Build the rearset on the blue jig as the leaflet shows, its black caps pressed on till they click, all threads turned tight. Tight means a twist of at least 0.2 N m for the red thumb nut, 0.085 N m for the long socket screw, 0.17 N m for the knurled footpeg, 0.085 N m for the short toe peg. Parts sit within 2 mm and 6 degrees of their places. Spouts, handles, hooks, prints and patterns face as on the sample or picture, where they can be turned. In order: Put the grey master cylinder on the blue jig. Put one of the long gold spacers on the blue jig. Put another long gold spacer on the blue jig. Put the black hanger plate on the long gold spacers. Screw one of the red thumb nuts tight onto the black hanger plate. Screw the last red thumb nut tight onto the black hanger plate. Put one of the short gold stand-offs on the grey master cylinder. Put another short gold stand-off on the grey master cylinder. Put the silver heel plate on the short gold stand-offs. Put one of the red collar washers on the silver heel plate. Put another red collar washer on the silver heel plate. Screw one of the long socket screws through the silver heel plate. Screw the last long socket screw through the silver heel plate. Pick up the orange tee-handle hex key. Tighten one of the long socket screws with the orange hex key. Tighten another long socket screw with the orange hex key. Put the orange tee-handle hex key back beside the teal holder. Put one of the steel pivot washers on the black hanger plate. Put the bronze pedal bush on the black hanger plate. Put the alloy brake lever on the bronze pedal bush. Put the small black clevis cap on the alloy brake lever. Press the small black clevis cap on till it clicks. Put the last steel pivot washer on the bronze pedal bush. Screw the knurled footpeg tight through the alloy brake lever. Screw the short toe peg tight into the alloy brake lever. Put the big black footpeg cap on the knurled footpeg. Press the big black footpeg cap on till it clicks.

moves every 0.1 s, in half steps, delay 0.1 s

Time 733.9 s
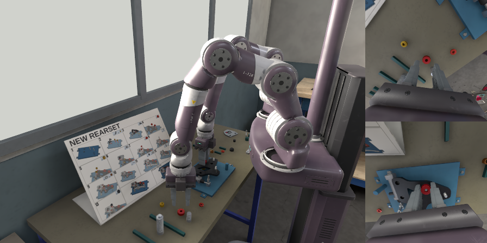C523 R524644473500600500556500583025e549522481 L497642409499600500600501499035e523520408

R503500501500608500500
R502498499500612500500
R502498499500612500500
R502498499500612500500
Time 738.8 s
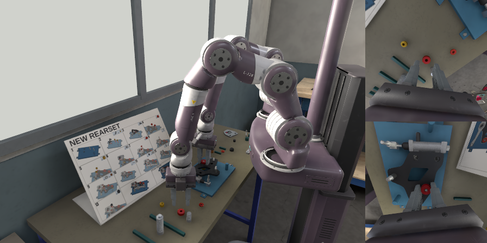C523 R524645473501600500410501544025e549522482 L497642409499600500600501499035e523520408

R503498501500526500500
hold
hold
hold
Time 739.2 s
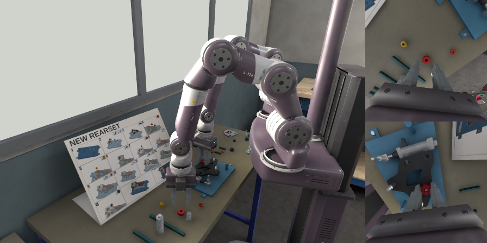C523 R524645473501600500423501563025e549522482 L497642409499600500600501499035e523520408

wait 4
R502498499500540500500
R502498499500572500500
R503498501500554500500
R504498500500520500500
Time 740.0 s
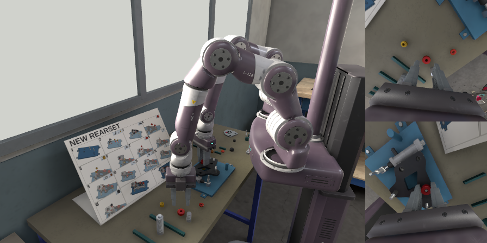C523 R524645473501600500446501584025e549522481 L497642409499600500600501499035e523520408

R504498500
hold
R504498500500500500510
hold
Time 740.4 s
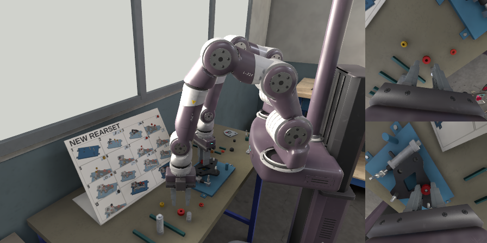C523 R524645473500600500449501586025e549522481 L497642409499600500600501499035e523520408

hold
hold
R501500502500492500500
R501500502500454500500
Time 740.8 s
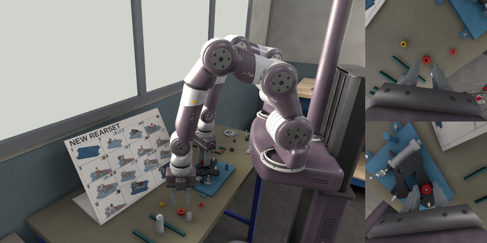C523 R524645473501600500448501586035e549522481 L497642409499600500600501499035e523520408

R503498501500412500500
R502498499500392500500
R502498499500396500465
R503498501500434500500
